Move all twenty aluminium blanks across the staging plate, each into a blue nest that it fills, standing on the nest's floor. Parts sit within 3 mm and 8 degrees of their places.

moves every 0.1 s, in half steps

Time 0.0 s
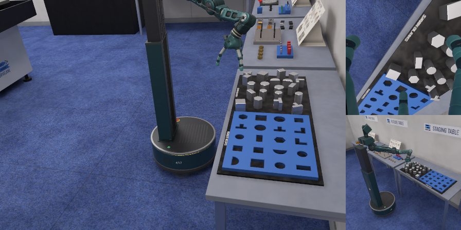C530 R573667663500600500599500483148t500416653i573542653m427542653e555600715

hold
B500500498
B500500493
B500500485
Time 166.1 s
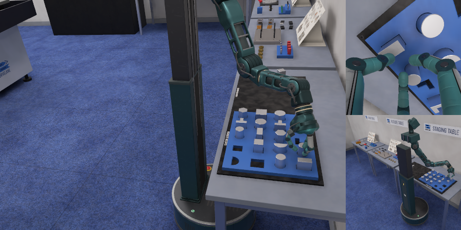C530 R613694504500600500485500599032t500474651i518511651m478513651e576637578

R528500614501544501500t500498501
R527502627500550500500i503502501m498501501
R520502631500552500500
R513502633501552499500t500499500
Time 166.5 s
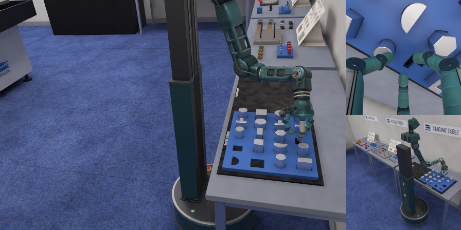C530 R618694530500600499520501598039t500472652i524514652m476514652e575643595

R508500631501554496500
R513498627500554492500
R528498623498554482500
R545496617498554470500
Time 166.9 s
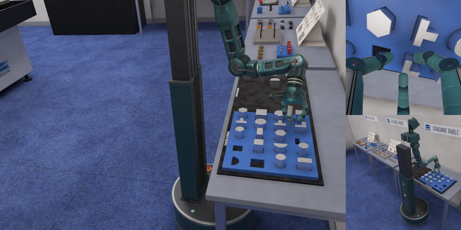C530 R622693557508600495557499582040t500472652i524514652m476514652e571646607

R563492604501550459500
R579492597504546450500
R586492598511542446500
R583492604519538446500
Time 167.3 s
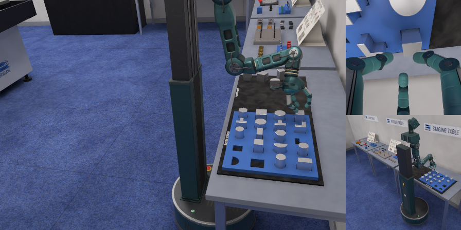C530 R638691579538592488578475558040t500472652i524514652m476514653e567648613

R569494612528534454500
R553496620535530464500
R538498627539528474500
R525498631544526481500
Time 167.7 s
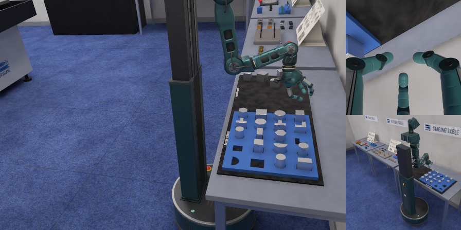C530 R650690604560580494578444529040t500472652i524514652m476514653e565648615

R514500634545524488500
R503500634545522494500
R486500632545524505500
R469502629544524515500
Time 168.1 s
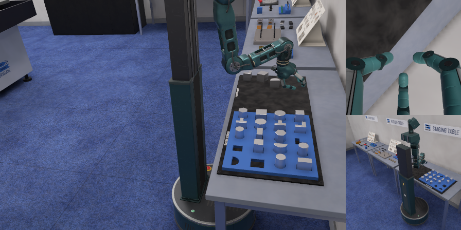C530 R650690632563578506578437495040t500472652i524514652m476514653e564648617

R456502628541526524500
R447504622537528531500
R435504615530530538500
R423506604523532545500
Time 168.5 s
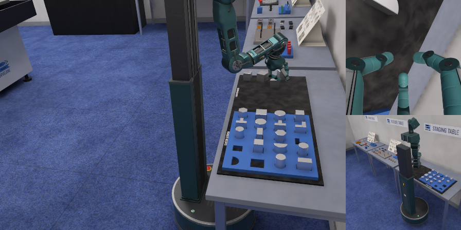C530 R638691658548587514584460464040t500472652i524514652m476514653e565648620

R409510593513536552500
R402510589506540557500
R409510593500546551500
R423508601495550542500
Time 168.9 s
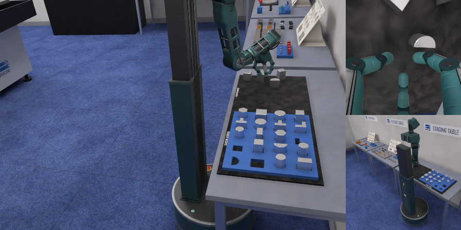C530 R618693677517598508577492437040t500472652i524514652m476514653e568647625

R437508609493554533500
R452506612495554523500
R467502608499548513500
R481500596501540504500
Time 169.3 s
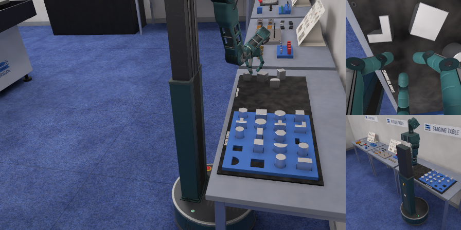C530 R606694699500600499549499413040t500472652i524514652m476514653e571645635

R489506571503528500500
R495510542503518500500
R499506518
hold
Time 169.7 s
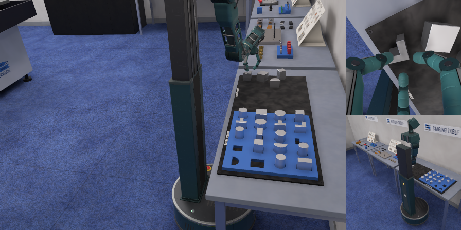C530 R605696709500600499536499407040t500472652i524514652m476514653e572643640

R500500500503500500500
hold
R500504500
R500516500
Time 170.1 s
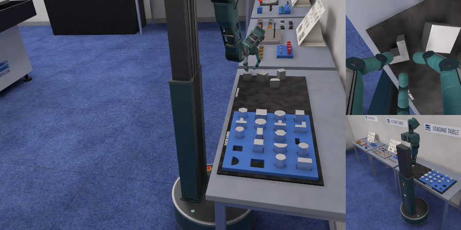C530 R605696709500600500536500407040t500472652i524514652m476514653e572643640

R500528500
R500538500
R500542500
R500534500
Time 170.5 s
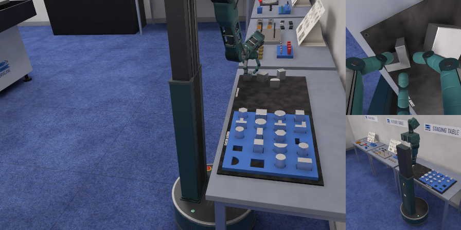C530 R605703709500600500536500407040t500472652i524514652m476514653e572643640

R500522500
R500510500
Ri501501500
hold
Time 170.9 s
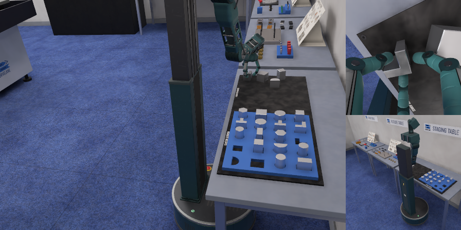C530 R605706710500600500536500407040t500472652i523514652m476514653e572643640

Ri502501500
Rt500503500i498499500m503498500
Rt500509500i492496500m508495500
Rt500511500i491495500m511494500
Rt500512500i490494500m511494500
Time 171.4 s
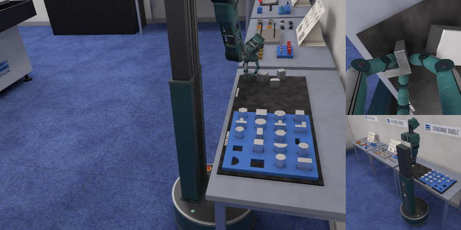C530 R605706709500600500536500407023t500481652i517510652m483510653e572643640

Rt500502500i498499500m502499499
Rt500503498i494497497m506496496
Rt500508494i488493492m513493491
Rt500512493i484491490m516491490
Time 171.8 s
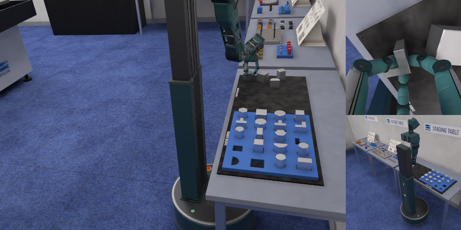C530 R605707709500600500536500407018t500483651i514508651m485508651e572643640

R500492500
R500472500t500509496i490494494m511494494
R501450496
R507428484500504500500
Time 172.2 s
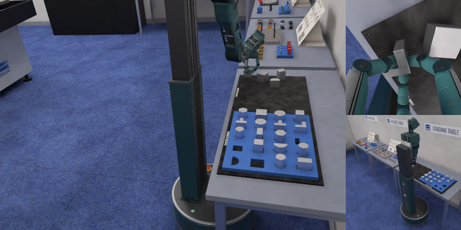C530 R605699709500600500536500407017t500483651i514508651m486508651e572643640

R517424466500508500500t500510496i488493494m512493494
R531440437500514500500t500512494i486492492m514491492
R543464410500520500500t500513494i484490491m516490491
R548484388499526501500t500513493i484490490
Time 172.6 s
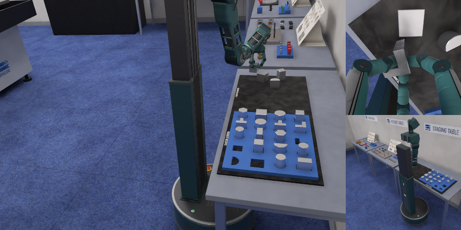C530 R612688694500600501524501403017t500483651i514508651m486508651e571645633

R550496375499528501500
R545500368500532500500
R541500367499534499500
R537500365497534500500
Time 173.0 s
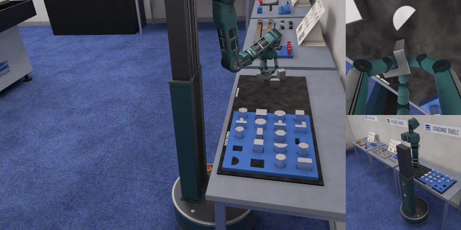C530 R622688666500600501500501400017t500483651i514508651m486508651e565648621

R534500365497536500500
R533502364497538500500
R531502363497538500500
R528500363499538499500
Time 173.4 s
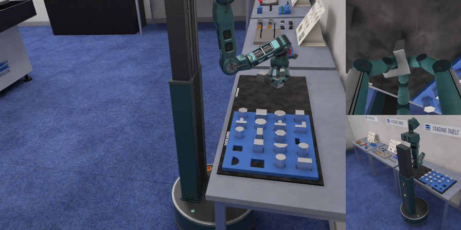C530 R629688637500600501473501404017t500483651i514508651m486508651e561648617

R524500361499538499500
R521500361497538500500
R518500361497536500500
R514500360497536500500i485490491m515490491
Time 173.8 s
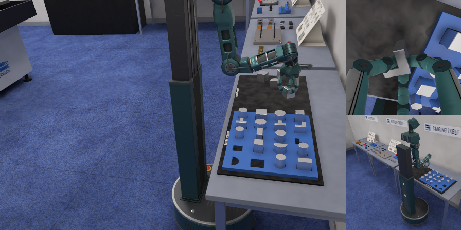C530 R633688607500600502448501415017t500483651i514508651m486508651e563648613

R509500360497534500500t500513493i485490490m515490491
R504500359497532500500i485490490m515489491
R497500360497530500500i485490490m515489491
R490500359497530500500i485490491m515489491
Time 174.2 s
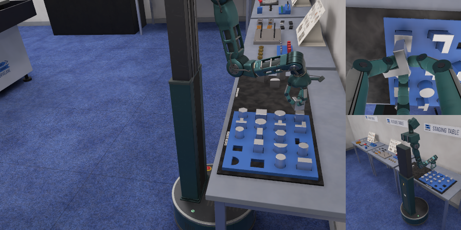C530 R633688577500600501429501429016t500483651i514508651m486508651e569647605

R483500360499528501500i485490491m515489491
R476498362499526501500i485489491m515489491
R472498366497524500500i485489491m515489491
R468502382497522500500i485489490m515489491
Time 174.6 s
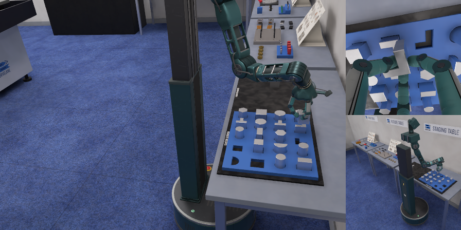C530 R628688548500600501417501444017t500483651i514508651m486508651e574643592

R469512403497518500500i485489490m515489491
R477538432499512499500i485489490m515489491
R485556461500506500500i485489490m515489491
R493554485499502501500i485489490m515489491
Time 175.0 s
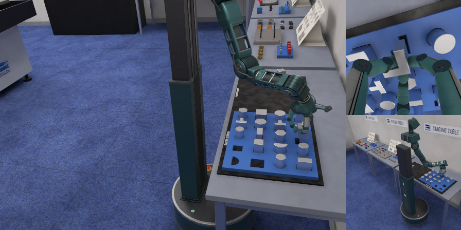C530 R623697536500600501413501451016t500483651i514508651m486508651e574640583

R500538497i485489490m515489491
R501518501i485489490m515489491
Ri485489490m514489491
Ri485489490m514489491
Ri485489490m514489491
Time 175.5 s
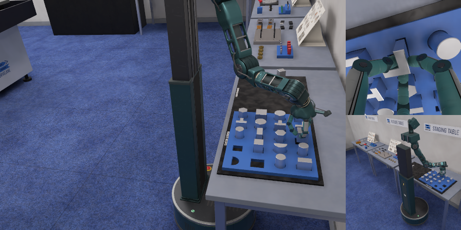C530 R623701536500600500413500451016t500483651i514508651m486508651e574640583

R500500500i485489490m514489491
R497502497500502500500i485489490m514489491
R496506496499504499500i485489490m514489491
R497508497t500514493i485489490m514489491
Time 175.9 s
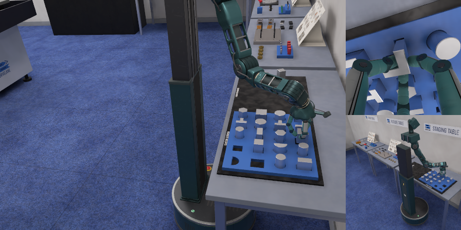C530 R623702535500600500412500452016t500483651i514508651m486508651e574640583

R499510501i485489490m514489491
R500510500i485489490m514488491
R500512500i485489490m514488491
R500510500i485488490m514488491
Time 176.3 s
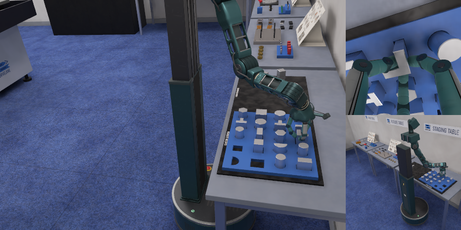C530 R623704535501600500412500452016t500484651i514508651m486508651e574640583

R500514500i485488490m514488491
R500518500i485488490m514488491
R501518499t500513493i485488490m514488491
R503508497i485488490m514488491
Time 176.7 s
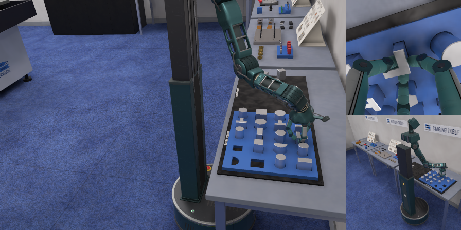C530 R623707535500600500412500452016t500483651i514508651m486508651e574640583

R500502497i485488490m514488491
Ri485488491m514488492
Ri486488491m513488492
R501500499i486488490m513488491
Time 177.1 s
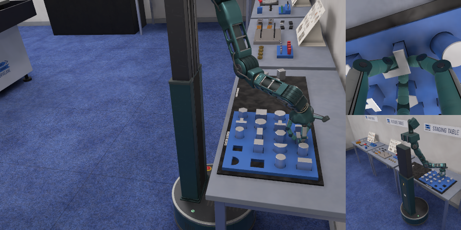C530 R623707535500600500412500452016t500483651i514508651m486508651e574639583

Rt500508497i492493495m508493496
Rt500501500i499499500m501499500
R501488499t500499500i501500500m499500500
R501468499t500499500i501501500m499501500
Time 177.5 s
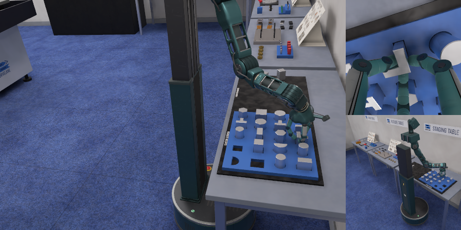C530 R623705535501600499412500452020t500481652i515509652m485509652e574640583

R503450506501500501500t500498499i501501499m498501499
R507440518t500498499i502501499m498501499
R516448541500496500500t500491500i508505500m492505500
R528474569500492500500t500486501i513508501m487508501
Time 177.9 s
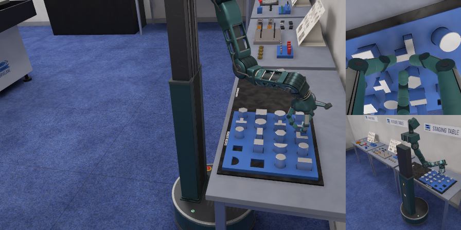C530 R625694541501600499413500450030t500476651i520511651m480511651e573641586

R536494594501490501500t500487502i513507502m487507502
R542502614501488501500
R541502624501484499500t500496501
R538500627501484499500t500498500i502501500m498501500
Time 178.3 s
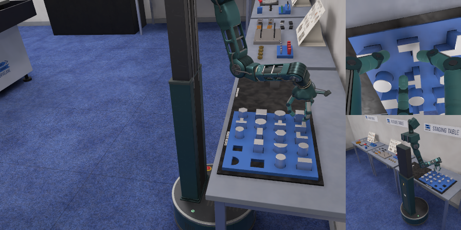C530 R634694566500600500419500442053t500465653i530517652m470517653e572645598

R534500628501484499500
R531500628500484500500
R528500628501482501500
R527500630503480500500
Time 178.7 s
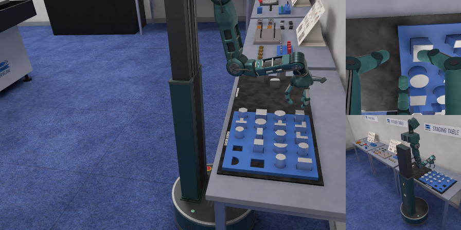C530 R640694594499600499427499432055t500464653i531518652m469518653e569647608

R525502631501480499500
R527500630501482499500
R527500630501482499500
R527500630503480500500
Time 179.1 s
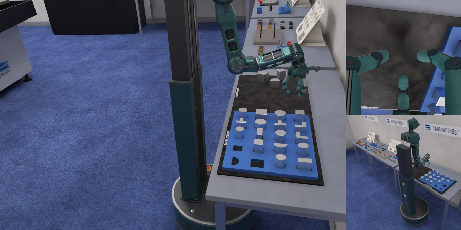C530 R645694622500600499437499422055t500464653i531518652m469518653e569647614

R527500630503480500500
R527500630501482499500
R525500631501484499500
R522500631503484500500
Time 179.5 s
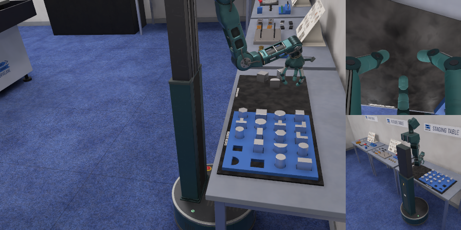C530 R650694650500600499448499414055t500464653i531518652m469518653e577646620

R518500633503484500500
R514500631501484499500
R510500633501486499500
R506498634503486500500
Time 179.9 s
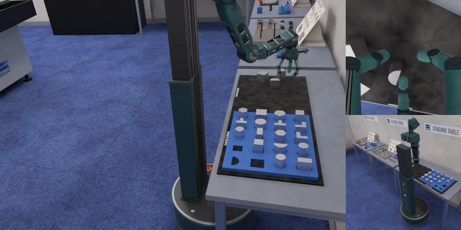C530 R653694679500600499458499409055t500464653i531518652m469518653e586641631

R503498629503488500500
R498498613501490499500
R497502589501492499500
R498508559
